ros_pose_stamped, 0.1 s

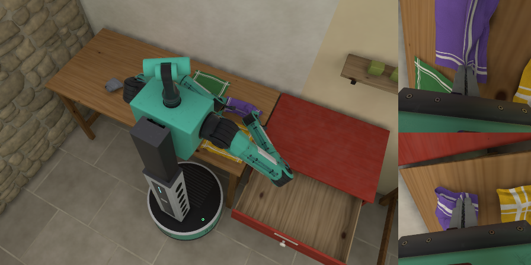R 511 -259 823, 61 3 -79, -79 -5 -61, 3. L 514 -40 823, 62 3 -79, -79 -5 -62, 2. Base. Camera -536 -533 2385, 43 29 -85, 51 -86 -4
right_pose: {position: {x: 0.5114, y: -0.2593, z: 0.8230}, orientation: {x: -0.689, y: 0.650, z: -0.222, w: 0.233}}
right_gripper: {position: 0.0028}
left_pose: {position: {x: 0.5137, y: -0.0396, z: 0.8232}, orientation: {x: -0.689, y: 0.648, z: -0.227, w: 0.234}}
left_gripper: {position: 0.0021}
base: {forward: 0.0000, left: 0.0000, turn_left: 0.000}

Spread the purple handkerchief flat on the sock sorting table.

right_pose: {position: {x: 0.5123, y: -0.2590, z: 0.8245}, orientation: {x: -0.686, y: 0.652, z: -0.223, w: 0.232}}
right_gripper: {position: 0.0072}
left_pose: {position: {x: 0.5149, y: -0.0395, z: 0.8244}, orientation: {x: -0.689, y: 0.648, z: -0.226, w: 0.234}}
left_gripper: {position: 0.0171}
